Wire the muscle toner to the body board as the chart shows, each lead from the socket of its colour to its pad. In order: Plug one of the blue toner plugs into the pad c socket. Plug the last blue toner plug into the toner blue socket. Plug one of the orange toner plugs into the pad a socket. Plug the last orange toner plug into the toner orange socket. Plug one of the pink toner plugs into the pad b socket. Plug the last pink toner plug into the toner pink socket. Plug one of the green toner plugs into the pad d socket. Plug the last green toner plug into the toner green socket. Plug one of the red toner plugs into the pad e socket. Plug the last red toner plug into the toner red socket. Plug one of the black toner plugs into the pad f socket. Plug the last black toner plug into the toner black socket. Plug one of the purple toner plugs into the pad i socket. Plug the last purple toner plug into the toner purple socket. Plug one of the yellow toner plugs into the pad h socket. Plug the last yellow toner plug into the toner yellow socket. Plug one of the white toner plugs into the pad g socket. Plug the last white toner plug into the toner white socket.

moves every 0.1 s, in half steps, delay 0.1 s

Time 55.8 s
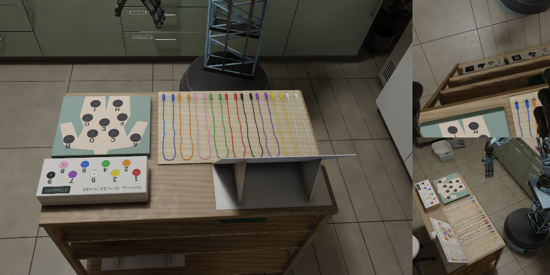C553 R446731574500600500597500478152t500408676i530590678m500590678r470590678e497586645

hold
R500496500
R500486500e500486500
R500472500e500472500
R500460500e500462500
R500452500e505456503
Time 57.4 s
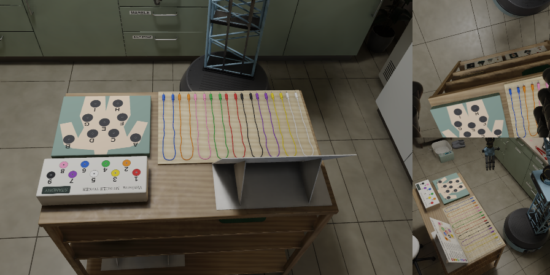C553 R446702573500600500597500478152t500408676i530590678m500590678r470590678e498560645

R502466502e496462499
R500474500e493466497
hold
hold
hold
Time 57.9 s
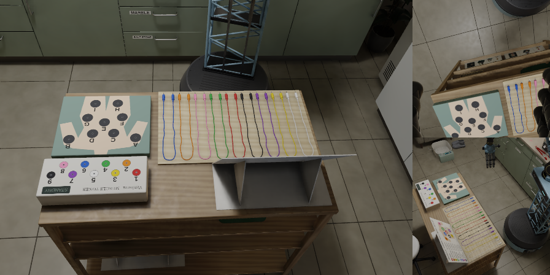C553 R446696573500600500597500478152t500408676i530590678m500590678r470590678e497551645

R500496500
hold
hold
Ri500504498r500504498
Ri500515493r500515493
Ri500524487r500524487
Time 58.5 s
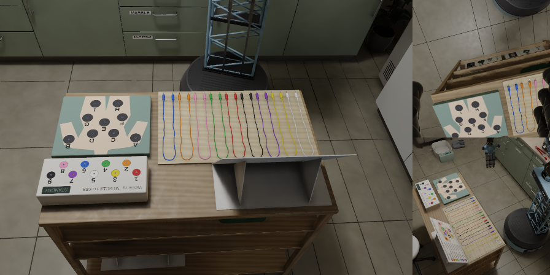C553 R446696573500600500597500478152t500408676i530591678m500590678r470591678e497551645

Ri500528483r500528483
Ri500522484r500522484
hold
hold
Ri500505496r500505496
Rt500501500i500504497m500499500r500504497
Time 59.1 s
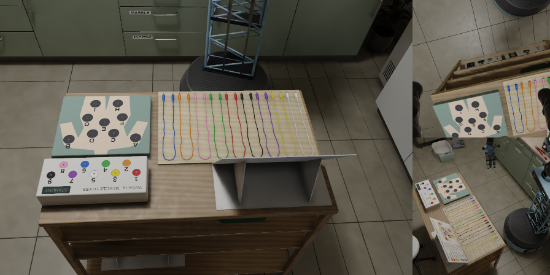C553 R446696573500600500597500478152t500407676i530621660m500590678r470621660e497551645

R502500500500502500500t500504500m500496500
R504500497500506500500t500508500m500492500
R505500495500512500500t500510500m500490500
R507502493500518500500t500511500m500490500
R511502490500526500500t500509499m500490499
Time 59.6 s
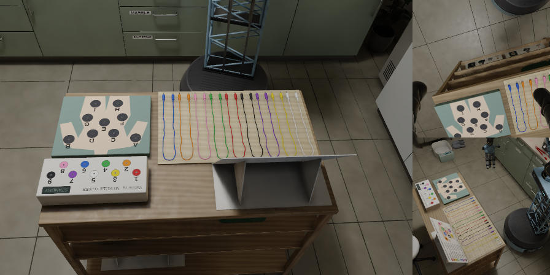C553 R447696573500600500596500471140t500416676i530623658m500580679r470623658e498551643

R512502488500530500500t500508499m500490499
R516504485500532500500t500506499m500490499
R516504485500534500500t500506500m500490500
R516504485500534500500t500507500m500489500
R516504485502534500500t500508500m500488500
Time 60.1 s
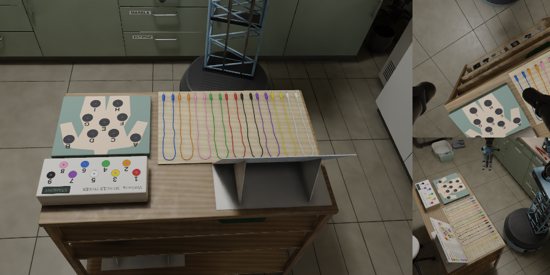C553 R450697569500600500585500447117t500426676i530623658m500566678r470623658e501550640

R516504485502534500500t500509500m500488500
R514504484500534500500t500509500m500488500
R516504485500534500500t500509500m500488500
R516506485500534502500t500509500m500488500
R516508485500534502500t500509500m500488500
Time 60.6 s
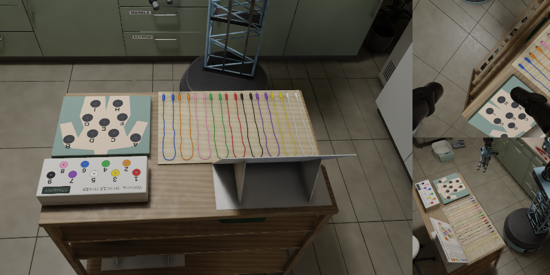C553 R455698565500600500560500420085t500438676i530623658m500547678r470623658e505550633

R516510485500536500500t500509500m500488500
R516510487500536500500t500509500m500488500
R516510485502534500500t500510500m500488500
R518512485502534502500t500511500m500488500
R518514485500536502500t500512500m500489500
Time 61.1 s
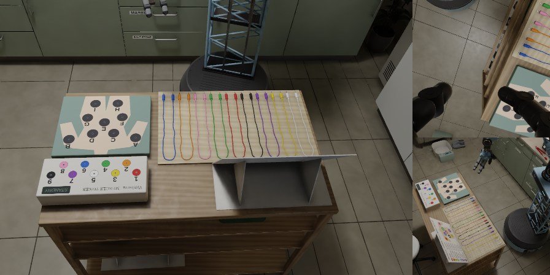C553 R459701561500600501532501405059t500449676i530623658m500531678r470623658e507551628

R516512487500536502500t500512500m500496500
R516512487500536500500t500512500m500496500
R516512485500534500500t500512500
R516514487500534502500t500513500
R518514487500536502500t500506500
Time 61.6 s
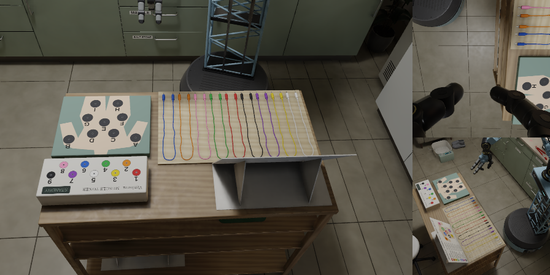C553 R463705557499600502495502400031t500467676i530623658m500521678r470623658e511553621

R518514487500536500500t500506498i500499500m500489497r500499500
R516516487498536500500t500502500i500501498m500499500r500501498
R516518487498536502500t500505500m500501501
R518520487500536502500t500506499i500503497m500496499r500503497
R520520487500536500500t500500501i500505495m500503501r500505495
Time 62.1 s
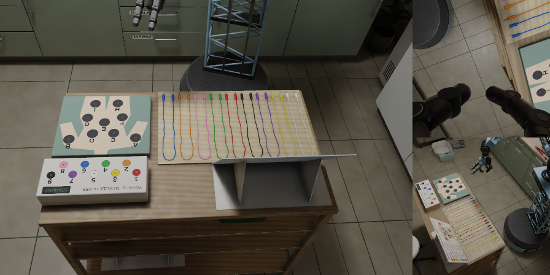C553 R468709553499600502461501408020t500475676i530619662m500519678r470619662e514555614

R516522489500534500500t500501500
R516522489498534500500i500508493r500505496
R518520489498536502500
R520520487500536502500i500505496r500505496
R518522487500536500500r500504496
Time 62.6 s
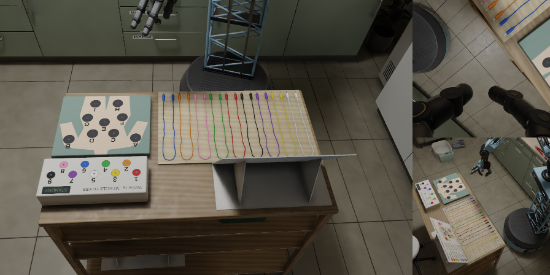C553 R473715550499600502432501427020t500477676i530625657m500520678r470622660e518557607

R516522487498536500500
R516522489498536500500
R518524489498536500500r500501499
R518526489498536500500
R518528489500536500500
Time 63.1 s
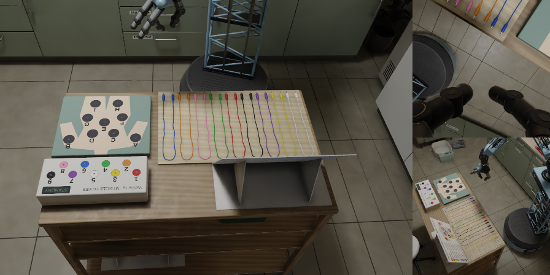C553 R478722546500600501411500455020t500477676i530624657m500520678r470625657e521561600

R519528491500536500500
R518528489498536500500
R518530489498536502500
R519530491500536500500
R519530491500536500500
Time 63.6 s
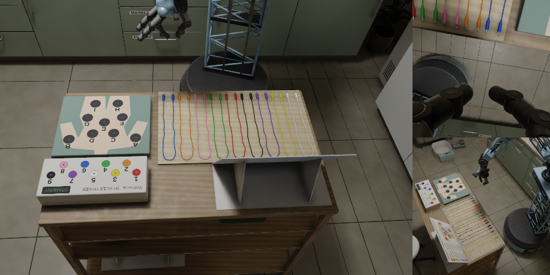C553 R483730543500600501401500489020t500477676i530624657m500520678r470625657e526566591

R518530489498534500500
R519530491498534500500
R517528491498534500500
R515522491500528500500
R513518494500522500500
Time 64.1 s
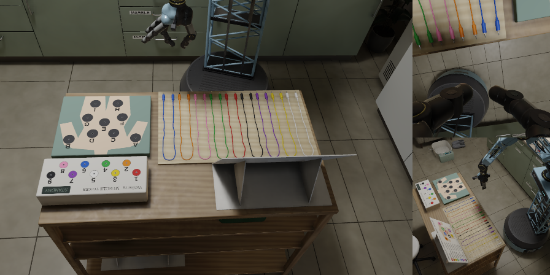C553 R487737541500600500402500519020t500477676i530624657m500520678r470625657e529570586

R509514494500516500500
R506510497500510500500
R502504500500506500500
hold
hold
